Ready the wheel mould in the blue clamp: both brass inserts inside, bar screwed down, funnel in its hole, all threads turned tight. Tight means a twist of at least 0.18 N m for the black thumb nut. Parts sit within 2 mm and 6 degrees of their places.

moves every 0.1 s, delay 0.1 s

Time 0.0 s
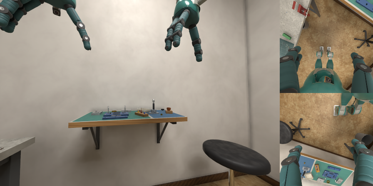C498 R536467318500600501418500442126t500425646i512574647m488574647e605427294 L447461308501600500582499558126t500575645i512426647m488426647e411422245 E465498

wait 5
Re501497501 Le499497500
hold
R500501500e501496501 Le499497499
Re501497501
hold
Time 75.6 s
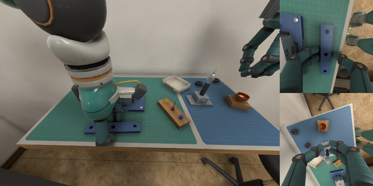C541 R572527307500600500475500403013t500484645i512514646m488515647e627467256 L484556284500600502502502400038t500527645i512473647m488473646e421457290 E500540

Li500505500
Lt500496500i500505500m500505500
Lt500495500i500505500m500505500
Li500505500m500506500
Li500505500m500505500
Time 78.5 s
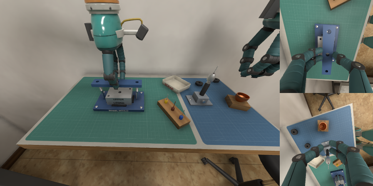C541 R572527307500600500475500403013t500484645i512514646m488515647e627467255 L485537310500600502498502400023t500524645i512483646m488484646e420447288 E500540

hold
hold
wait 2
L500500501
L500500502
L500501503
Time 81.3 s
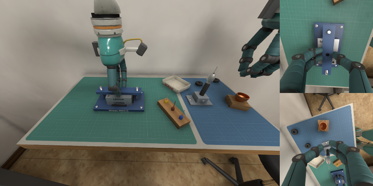C540 R571527310500600500474500403017t500483645i512516646m488516647e625468258 L485545311500600502497502400023t500523645i512483646m488483646e421452289 E500540

R492502544 L500498500t500503500i500498500m500498500
R492515544 L500495500t500503500i500497500m500497500
R493529538 L500492500t500504500i500496500m500496500
R495534530 L500491500t500504500i500492500m500492500
R497530521 L499490499t500501500m500493500
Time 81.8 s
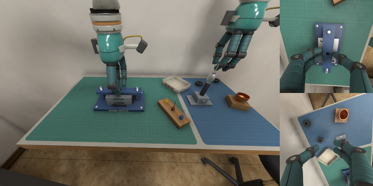C541 R568535331500600499475499403038t500472646i512527646m488526647e612476271 L485542311500600503497503400032t500528645i512479646m488479647e421450289 E500540

R498523512501501500500 L492486495
R499516506 L483482490
R499508502 L469480483e469481485
L457482476e459480477
L450488472499500500500e453485471
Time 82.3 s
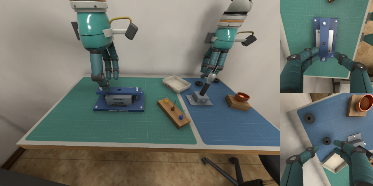C541 R567544335500600500474500403038t500472646i512527646m488526647e608480273 L477534307500600503497503400038t500528645i512473647m488473647e412444285 E500540

L448494470
L447498469
L446497470498500501500
L447495471
L450494472
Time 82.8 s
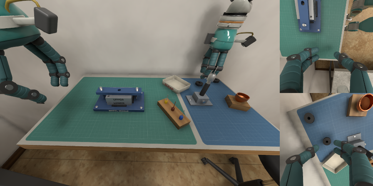C541 R567544335500600500474500403038t500472646i512527646m488526647e608480273 L448530291500600502497502400038t500528645i512473647m488473647e385439265 E500540

L455494474
L463495479499500500500
L473496486
L483497491
L492499496
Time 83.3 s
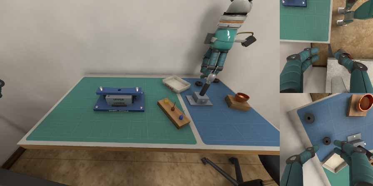C541 R567544335500600500474500403038t500472646i512527646m488526647e609480273 L426527279501600501497501400038t500528645i512473647m488473647e369439240 E500540

L498500499
hold
hold
R500509500
R500517500
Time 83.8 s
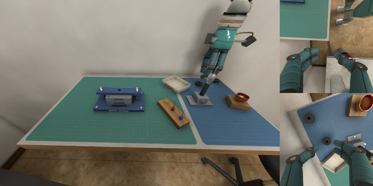C541 R567544335500600500474500403038t500472646i512527646m488526647e608480273 L424527278500600500497500400038t500528645i512473647m488473647e368439237 E500540

R500522500
R499520500
R499516500
R500511500
hold
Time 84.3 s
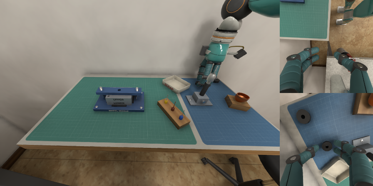C541 R567555335500600500474500403038t500472646i512527646m488526647e607485273 L424527278500600500497500400038t500528645i512473647m488473647e368439237 E500540

R500502500
hold
hold
Rt500504500i500496500m500495500
Rt500505500i500495500m500494500
Rt500505500m500494500
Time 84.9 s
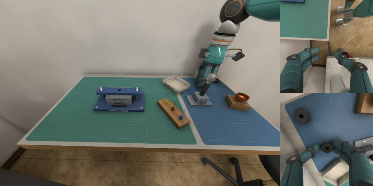C541 R567556335500600500474500403032t500475645i512524646m488523647e607485273 L424527278500600500497500400038t500528645i512473647m488473647e368439237 E500540

Rt500505500i500495500m500494499
Rt500505500i500495500m500494499
Rt500505500i500495500m500494500
Rt500499500i500495500m500499500
Rt500502499i500499499m500499499
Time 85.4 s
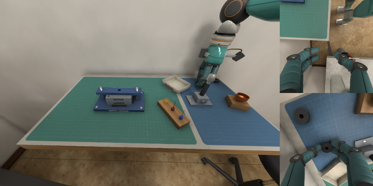C541 R567556335500600500474500403023t500479646i512519647m488519647e607485273 L424527278500600500497500400038t500528645i512473647m488473647e368439237 E500540

Rt500507498i500496499m500495498
Rt500513496i500494498m500492497
Rt500511496i500494498
Rt500510497i500493498
Rt500509497
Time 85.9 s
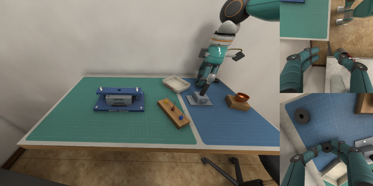C541 R567556335500600500474500403021t500481645i512519647m488519647e607485273 L424527278500600500497500400038t500528645i512473647m488473647e368439237 E500540

hold
hold
R500498500
R500497500
R500494500
R500490500
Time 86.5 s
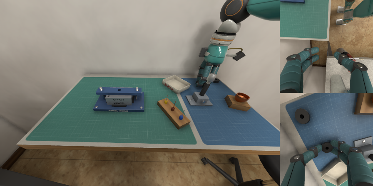C541 R567555335500600500474500403021t500481645i512519647m488519647e607485273 L424527278500600500497500400038t500528645i512473647m488473647e368439237 E500540

R500482500500498500500
R498475500500495500500
R489466499500490500500e500481505
R478463497499485500500
R462473495499481500500
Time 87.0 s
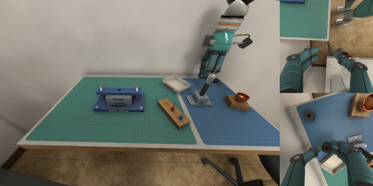C541 R563541335500600501485501401021t500481645i512519647m488519647e607477275 L424527278500600500497500400038t500528645i512473647m488473647e368439237 E500540

R448488494500479500500
R443496494500477500500
R443499494500476501500
R442500490500476501500
R445499486500476500500
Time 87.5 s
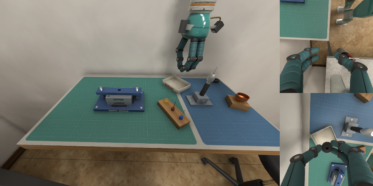C541 R535536332500600500527500404021t500481645i512519647m488519647e590478284 L424527278500600500497500400038t500528645i512473647m488473647e368439237 E500540

R447497480500476500500
R450496473500478501500e472497509
R454496468500480501500
R458496465500482500500
R466500468500487500500
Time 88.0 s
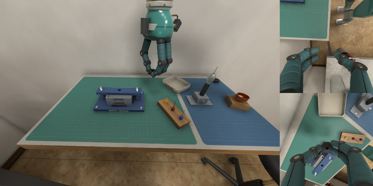C541 R507534318500600500565500424021t500481645i512519647m488519647e574477288 L424527278500600500497500400038t500528645i512473647m488473647e368439237 E500540

R474503474500491500500
R484508484
R492511493
R498508498
R500503499
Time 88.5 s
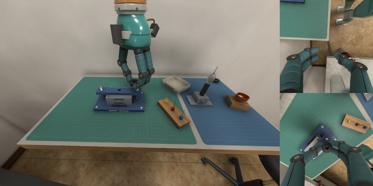C541 R496537308501600500573500431021t500481645i512519647m488519647e569480289 L424527278500600500497500400038t500528645i512473647m488473647e368439237 E500540

hold
R500500500
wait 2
R501500501
R502500502
R503501503
R503501504
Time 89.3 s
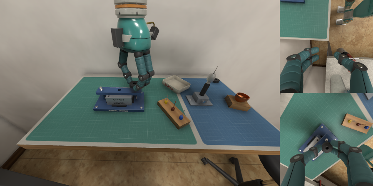C541 R497538309500600500573500431021t500481645i512519647m488519647e570480289 L424527278500600500497500400038t500528645i512473647m488473647e368439237 E500540

R503500504
R504500504
R503501503
hold
R500502500
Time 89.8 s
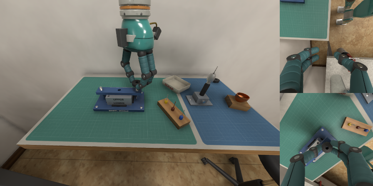C541 R499538311500600500573500431021t500481645i512519647m488519647e571480289 L424527278500600500497500400038t500528645i512473647m488473647e368439237 E500540

R500504500
R500505500
R500504500
R500504500
R500505500
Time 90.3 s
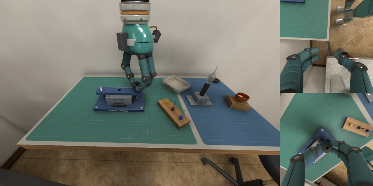C541 R499540311500600500573500431021t500481645i512519647m488519647e570481288 L424527278500600500497500400038t500528645i512473647m488473647e368439237 E500540

R500504500
Rt500509497i500491497m500491497
Rt500510496i500490496m500490496 L500500500
Rt500512496i500489496m500489497
hold
R500501501500507500500t500513495i500488496m500488496
R500501501500520500500
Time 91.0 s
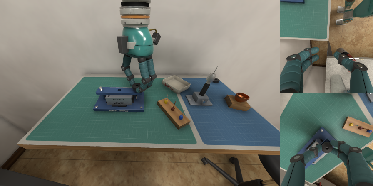C541 R499541311500600500573500431020t500481645i512518646m488518646e570482288 L424527278500600500497500400038t500528645i512473647m488473647e368439237 E500540

R501501501500535500500t500514495m500487496
R501501501500547499500
R501501501500553499500
R501501501500555499500
R501501501499555499500
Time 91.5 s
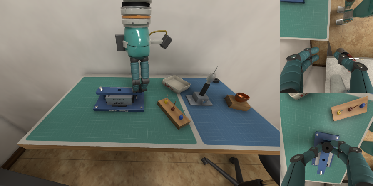C541 R499541311500600500503500400020t500481645i512518646m488518647e571486287 L424527278500600500497500400038t500528645i512473647m488473647e368439237 E500540

R501502501499556499500
R501502501500555499500
R502501501500556499500
R502501501500556499500
R501502501500556498500
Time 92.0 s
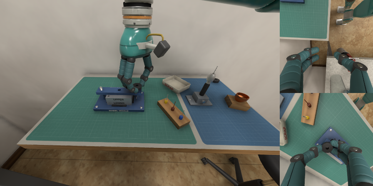C540 R499541310499600500421499438020t500482645i512518646m488518647e571490286 L424527278500600500497500400038t500528645i512473647m488473647e368439237 E500540

R501502501499556498500
R501502502500555499500e501502500
R501502502500556499500 Le501497502
R501502501500556499500e501498500
R501502502500556499500
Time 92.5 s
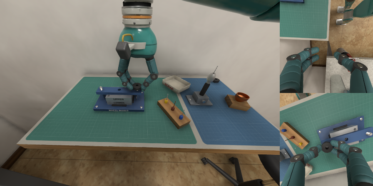C540 R499541310499600500411500545020t500481645i512518646m488517646e570493285 L424527278500600500497500400038t500528645i512473647m488473647e369438237 E500540

R502502502499556499500e499504499
R502502502499556499500e501499501
R501502502500555498500
R501502501500556498500e500498501
R501502501499557499500
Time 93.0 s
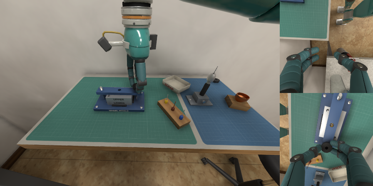C540 R499541310500600500494500600020t500480646i512517646m488517646e569494285 L424527278500600500497500400038t500528645i512473647m488473647e369438237 E500540

R501502501499555499500e500500500
R501502501500556499500e501497501
R501502501500556499500
R501502502499556499500
R501502502499552499500
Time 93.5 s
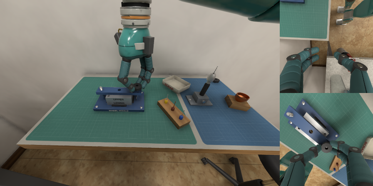C540 R499541310500600500583500556020t500480646i512517646m488517646e568495284 L424527278500600500497500400038t500528645i512473647m488473647e369438237 E500540

R501502501500546499500
R501502501500532499500
R501502501500516499500
hold
hold
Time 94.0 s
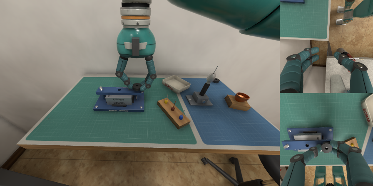C541 R499541310500600500600500500020t500480646i512517646m488517646e567499282 L424527278500600500497500400038t500528645i512473647m488473647e369438237 E500540

R501501501500499500500t500511496i500492497m500492497
R501501501500497500500t500504499i500497499m500497499
R501500501500493500500t500499500i500501500m500501500e502495502
R501499501500486500500t500498500i500502500m500502500
R501499501500470500500t500497500i500503500m500503500
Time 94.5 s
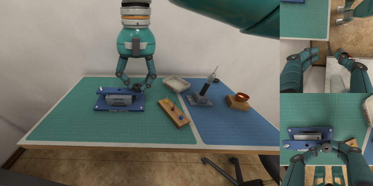C541 R499541310500600500600500507023t500478646i512518646m488518646e567498283 L424527278500600500497500400038t500528645i512473647m488473647e369438237 E500540

R501499501500454501500t500496500i500504500m500504500
R500499500500447501500t500495499i500505500m500507500
R500500499500446501500i500505500e505486505
R501500499500445501500m500503500
R501499500500445501500t500501500i500502501m500501500
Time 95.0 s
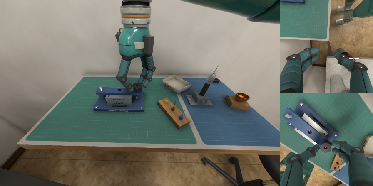C541 R499541310500600500557500582035t500473645i512524646m488525647e570491285 L424527278500600500497500400038t500528645i512473647m488473647e369438237 E500540

R500500500500446501500
R500500500500446501500
R500500500500445501500e503488504
R500500500500445501500
R500500500500445502500
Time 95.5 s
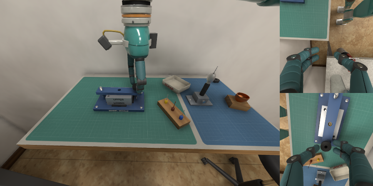C541 R499541310500600500458500591034t500474645i512525647m488525647e571485287 L424527278500600500497500400038t500528645i512473647m488473647e368438237 E500540

R500500500500446502500
R500500500501446501500
R500500501501445501500e500489502
R500500500500446501500
R500500500500446501500
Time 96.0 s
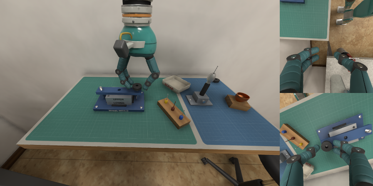C541 R499541311500600500401500511034t500474645i512525647m488525647e572481288 L424527278500600500497500400038t500528645i512473647m488473647e369438237 E500540

R500501500500446501500
R500499501501446501500
R500500500501446501500
R500500500500445501500e499491502
R499500500500445501500
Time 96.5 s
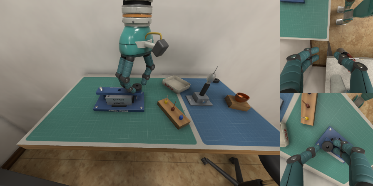C541 R499541311500600500432500427034t500474645i512525647m488525647e572479289 L424527278500600500497500400038t500528645i512473647m488473647e369438237 E500540

R500500500501445501500
R500501500501446501500
R500500500501446501500
R500500500500446501500e499493502
R500500500500447500500
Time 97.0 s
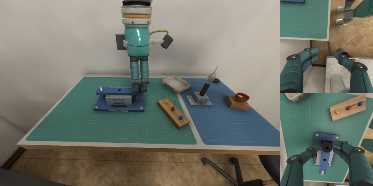C541 R499541311500600500528500404034t500474645i512525647m488525647e571476289 L424527278500600500497500400038t500528645i512473647m488473647e369438237 E500540

R499500500501452501500
R499500500501460501500
R501501500500477500500
hold
R500500500500499500500
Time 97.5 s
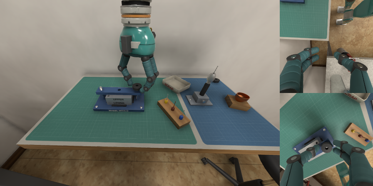C541 R499541311500600500587500451034t500474645i512525647m488525647e571474290 L424527278500600500497500400038t500528645i512473647m488473647e368438237 E500540

hold
Rt500504500i500495500m500496500
R500500500500501500500i500494500m500495500
R500500500500503500500t500505500i500494500m500495500
R500500500500505500500t500504500i500494500m500495500
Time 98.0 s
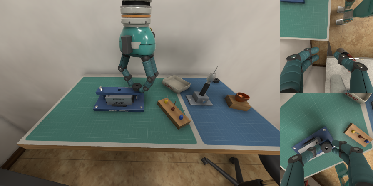C541 R499541311500600500587500450026t500478645i512520647m488521647e571474290 L424527278500600500497500400038t500528645i512473647m488473647e368438237 E500540

R500500500500509500500t500504500i500494500m500495500
R500500500500521500500t500499500i500494500m500499500
R500500500500534499500t500499500i500497500
R500500500499545499500t500506498i500496498m500495498e500501500
R499500500499552500500t500512496i500494497m500491497
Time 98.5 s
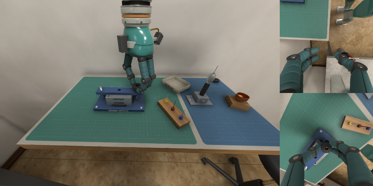C541 R499541311500600500552500415023t500478645i512516647m488520647e571474290 L424527278500600500497500400038t500528645i512473647m488473647e368438237 E500540

R499500500500555499500t500514495i500492496m500489496
R499500500500556499500t500514495i500490496m500488496
R499500500500556499500t500514495i500488496m500487496
R499499500500557499500
R499499501500556500500
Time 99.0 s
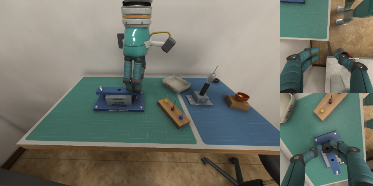C541 R500541310501600500452500412020t500481645i512516647m488519646e571478289 L424527278500600500497500400038t500528645i512473647m488473647e368438237 E500540

R499500501500556500500
R499500502500556499500e499503499
R499500502500556499500
R499500503500556499500
R500500503500557499500
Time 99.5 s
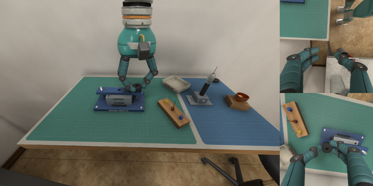C540 R499541310500600500400500498019t500481645i512516647m488519646e572481288 L424527278500600500497500400038t500528645i512473647m488473647e369438237 E500540

R500500503500557499500
R501500503500556499500
R501500504500557499500
R502500504500556498500
R502500503500556498500
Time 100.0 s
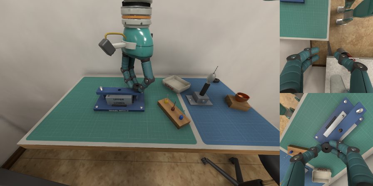C540 R499541310499600500450500586019t500480645i512515647m488518646e571486287 L424527278500600500497500400038t500528645i512473647m488473647e369438237 E500540

R503500503500557498500
R503500503500557499500e500507498
R503500502500556499500
R503501502500556498500i500490496m500490497
R503501501499557498500
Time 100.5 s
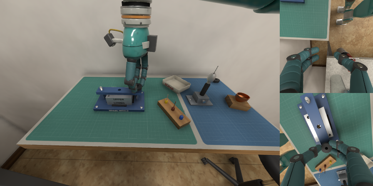C541 R498541310500600500551500586019t500480646i512514646m488517646e570491285 L424527278500600500497500400038t500528645i512473647m488473647e369438237 E500540

R503501501499556499500
R503501501500554499500
R503501500500549498500
R503501500499540498500
R502501500499524499500
